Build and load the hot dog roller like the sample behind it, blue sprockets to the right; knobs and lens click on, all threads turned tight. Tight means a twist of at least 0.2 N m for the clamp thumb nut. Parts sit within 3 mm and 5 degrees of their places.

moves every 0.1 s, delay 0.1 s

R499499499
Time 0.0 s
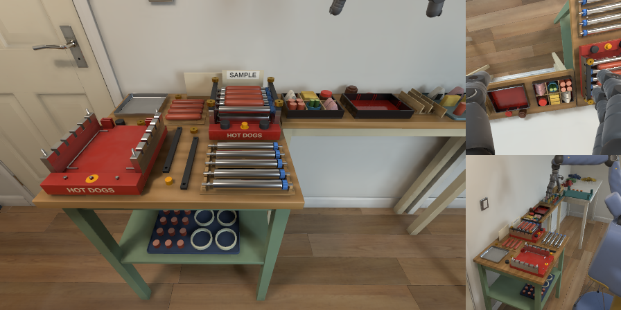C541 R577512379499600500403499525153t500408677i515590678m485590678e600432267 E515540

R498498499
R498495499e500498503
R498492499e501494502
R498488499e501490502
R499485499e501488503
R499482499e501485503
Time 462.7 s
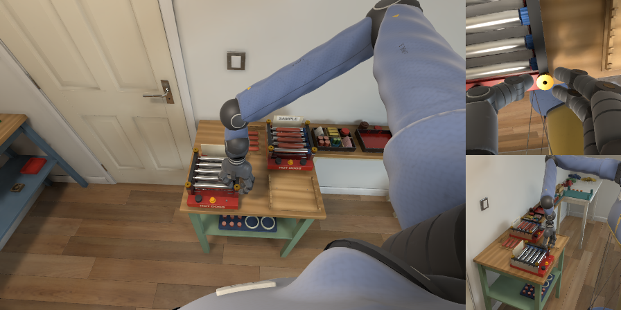C552 R504688359500600500598500481029t500474677i515524678m485525678e593549384 E481551

R500498498500451500500
R500498498500451499500e496490501
R500498498500451499500
R500499498499451500500
R501500498499451500500e502495499
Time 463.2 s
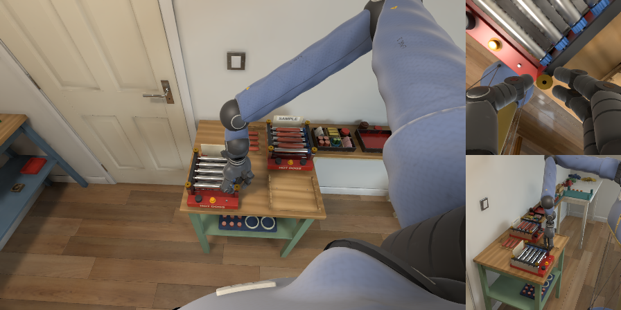C552 R504688358500600500576500566029t500474677i515524678m485525678e590545385 E481551

R501498499500454500500
R500498499500471500500
hold
hold
hold
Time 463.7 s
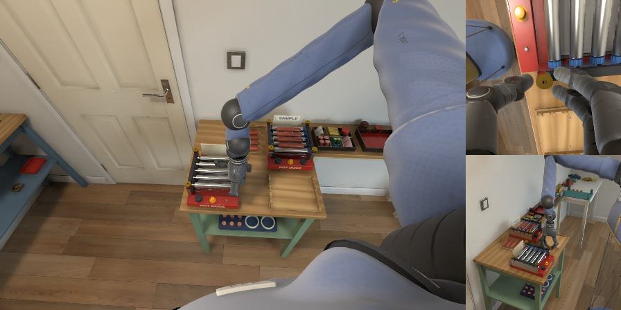C552 R504688358500600500523500597029t500474677i515524678m485525678e589541385 E481551

Rt500505500i500496501m500495500
R500499498501503500500
R499499498501519500500t500505500i500496500m500495500e501501500
R498499498500537500500t500505500i500494500m500495500
R498499498500547500500t500505500i500494500m500495500
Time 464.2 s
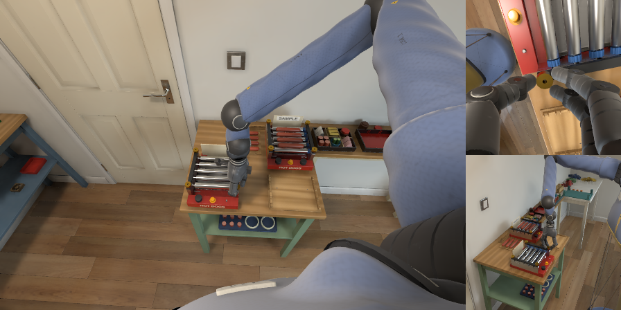C552 R504688358500600500534500594020t500478677i515521678m485521678e589542385 E481551

R499500498500549500500t500501500i500498500m500495500
R499499499501550500500t500499500i500500499m500495500e506510499
R499499499501550500500t500504498i500496498m500498499
R497499499500550500500t500510497i500493498m500497498e505508499
R498500499500550500500t500515495i500489497m500494497
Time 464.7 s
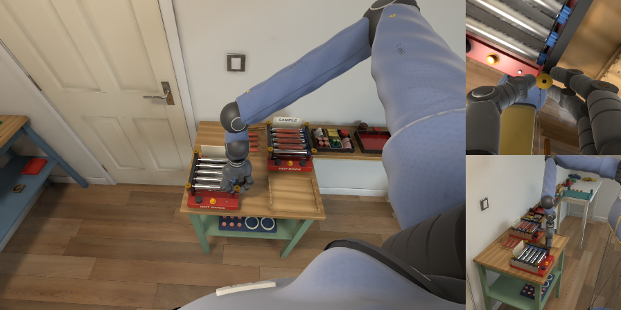C552 R504690358500600500597500523016t500479677i515519678m485516678e592549385 E481551

R498499500501550500500t500515494i500488496m500492497
R499499501501550500500i500487496
R500499501501550500500m500494498
R500499500501550500500m500495498e506505499
R500499500500550500500
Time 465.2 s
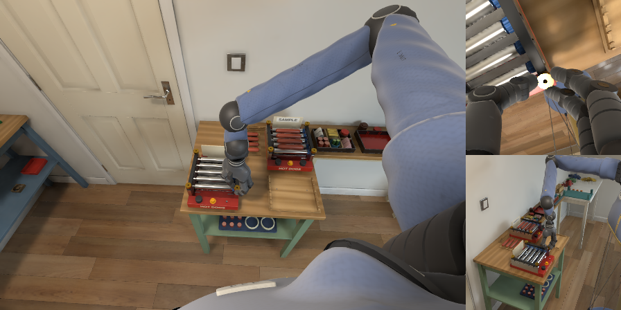C552 R503690359500600500577500437013t500481677i515519678m485513677e594554384 E481551

R500498500500550500500e507505498
R501498500501550500500
R501499500501550500500e509506498
R501499499501550500500
R501499499501550500500
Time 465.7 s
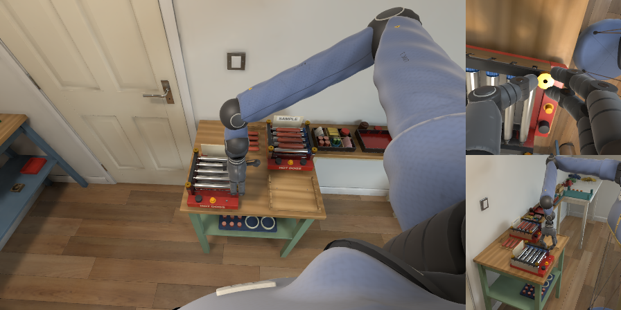C552 R504689359500600500497500400013t500481677i515519679m485514677e596555383 E481551

R501499499500550500500e509508497
R501498499500550500500
R501498498501550500500e506507497
R499499499500498500500
hold
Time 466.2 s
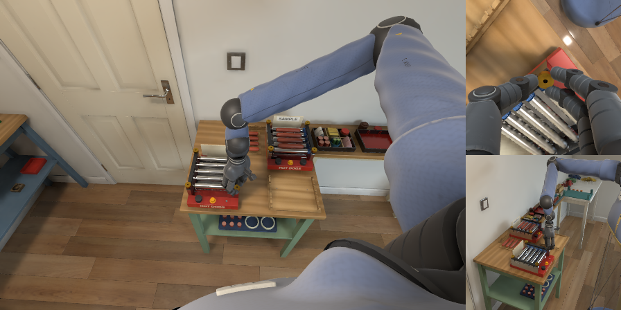C552 R504689360500600500422500437013t500481676i515519679m485514677e599559382 E481551

hold
hold
hold
R500498498501505500500t500512495m500497499
R500498498501512500500t500516494i500483494m500494498
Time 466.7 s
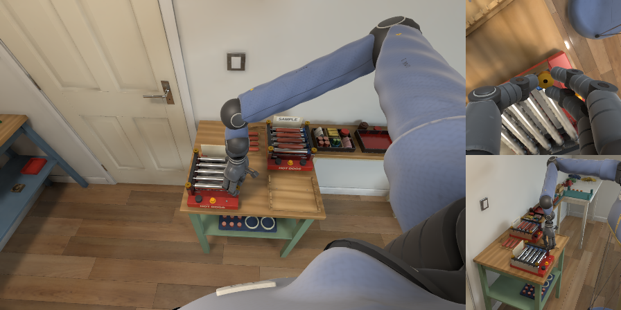C552 R504689360500600499438500421013t500481676i515519679m485513677e598559382 E481551

R500498498501518500500t500519492i500481493m500492497e504501499
R500498498501523500500m500491497
R500498498501525500500
R500498498500526500500t500521491i500480492
R500498498500525500500t500523489i500478491m500489496e505503498
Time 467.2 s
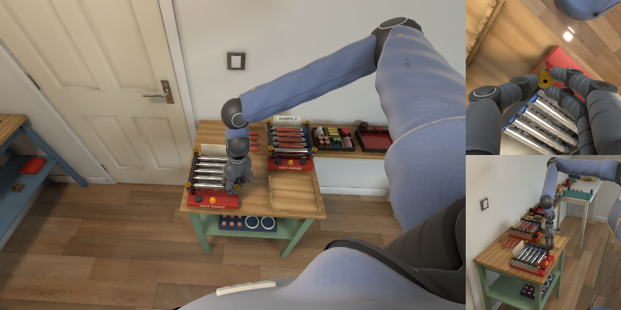C552 R504688359500600500414500450012t500482676i515519679m485513677e599560382 E481551

R500498498501525500500t500526488i500476490m500487495
R500498498501525500500t500527487i500475489m500487494
R500498498500526500500e505503498
R500498498500526500500
R499498498500526500500
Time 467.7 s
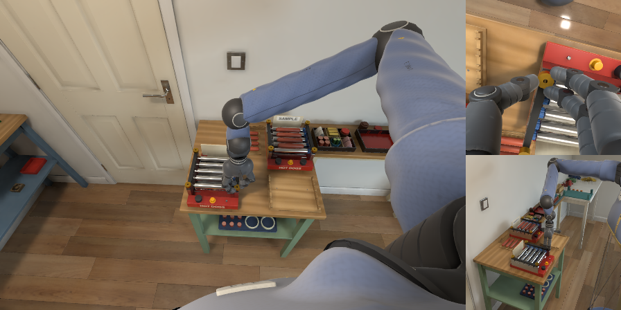C552 R505688359500600500400500495011t500482676i515519678m485511677e601561381 E481551

R499498498500525500500
R499498498501525500500e504501499
R499498498501526500500
R499498498500526500500
R499498498500525500500
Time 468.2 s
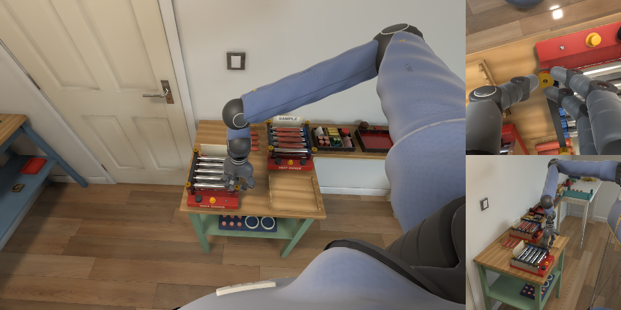C552 R505689359500600500409500541011t500482676i515519678m485511676e601563381 E481551

R499498498501525500500
R499498498501525500500i500474489m500489496e502501499
R498498498500525500500t500524488i500476489m500491496
R498498498500525500500t500519492i500480492m500496499
R498498498500524500500t500521490i500478491m500494498
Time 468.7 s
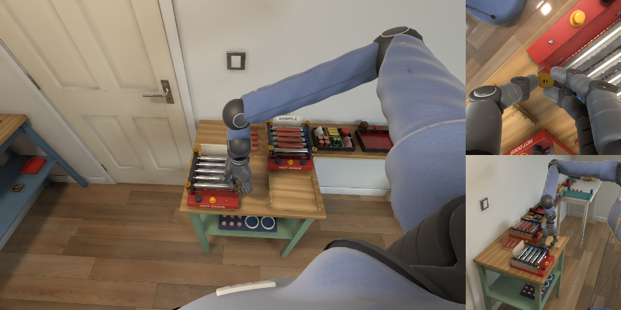C552 R505688359500600500437499578011t500482676i515519678m485511677e602564381 E481551

R498498498500515500500t500524488i500476490m500492496
R499498499500505500500t500527487i500474489m500489495
hold
Rm500490496
R498498499500500499500t500520491i500480492m500492497
R498498499500502500500t500507497i500493498m500497499
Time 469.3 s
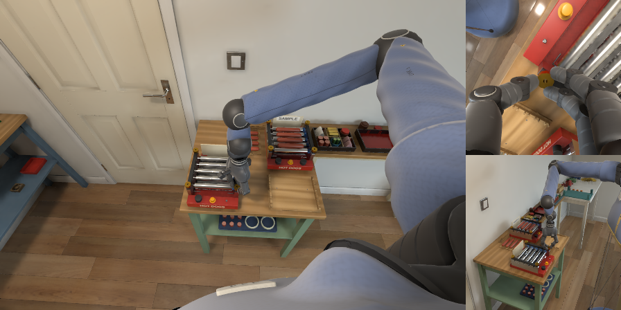C552 R505688358500600500452499588011t500482676i515519678m485511676e603566380 E481551

R497498499500500500500t500499500i500501500m500501500
R498498499500483500500t500498500i500502500m500502500e500495500
R498498499500463499500t500498500i500503500m500504500
R498498499500453499500t500497500i500504500m500505500
R498499499500451500500t500494500i500506500m500512501e502497499
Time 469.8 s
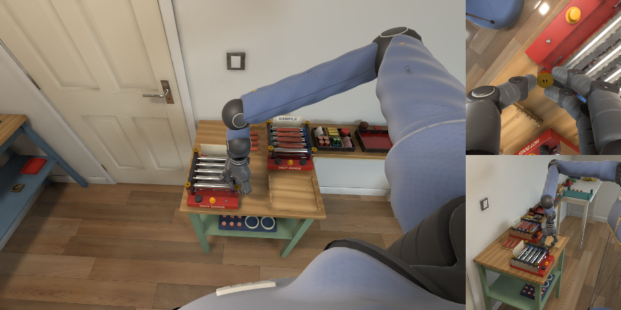C552 R505689359500600500433500574016t500479677i515522679m485513677e601564381 E481551

R499499499500450500500t500493499i500503499m500514501
R500499499500450500500t500497499e501492500
R500499500500450499500m500504501
R499498500500451499500t500501500m500499500
R499498499499452499500m500498500
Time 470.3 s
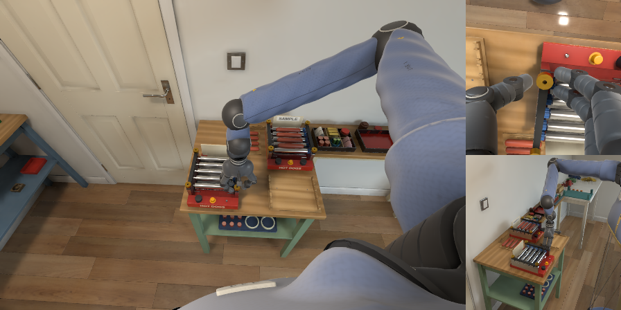C552 R505688359500600501400500494031t500473676i515525678m485527678e600561382 E481551

R499498499499452500500e500495499
R498499500500452500500
R498499499500452500500e499493501
R498499498500452500500
R498498498500452500500e499492501
